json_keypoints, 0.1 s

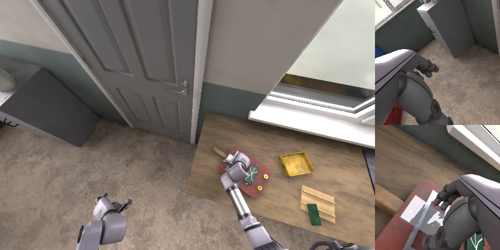R 339 -360 52, 1 -2 -100, 59 -81 2, 58, tips 15 10 125, 24 83 126, 5 83 125, -12 41 60, -27 39 54. L 294 325 179, 13 2 -99, -61 -79 -9, 96, tips 15 12 123, 26 -105 124, 5 -106 125, -16 -106 122, -40 -102 103. Base. Head -15 63. Camera 221 -16 953, 44 -12 -89, -26 -97 0
{"right": {"points": [337.7, -357.6, 172.0, 316.3, -328.0, 51.3, 362.0, -391.0, 52.8], "thumb": [14.7, 10.3, 124.6], "index": [23.8, 83.3, 125.5], "middle": [5.0, 83.0, 125.2], "ring": [-11.6, 41.4, 60.0], "little": [-27.4, 38.8, 54.2]}, "left": {"points": [278.6, 323.1, 298.0, 258.1, 279.4, 173.7, 329.2, 370.5, 184.1], "thumb": [15.0, 12.0, 123.1], "index": [25.9, -105.4, 124.4], "middle": [5.0, -106.2, 125.3], "ring": [-16.1, -106.4, 121.7], "little": [-39.7, -102.0, 103.2]}, "base": [0.0, 0.0, 0.000], "head": [-0.261, 1.099]}

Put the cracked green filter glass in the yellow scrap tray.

{"right": {"points": [335.9, -358.1, 185.3, 313.4, -326.7, 64.5, 361.0, -393.4, 66.1], "thumb": [14.8, 8.4, 124.6], "index": [24.4, 85.6, 125.5], "middle": [5.0, 85.2, 125.2], "ring": [-11.5, 40.4, 64.6], "little": [-27.4, 37.8, 58.3]}, "left": {"points": [278.6, 323.1, 298.0, 258.1, 279.5, 173.8, 329.2, 370.5, 184.2]}, "base": [-0.1, -0.1, 0.000]}
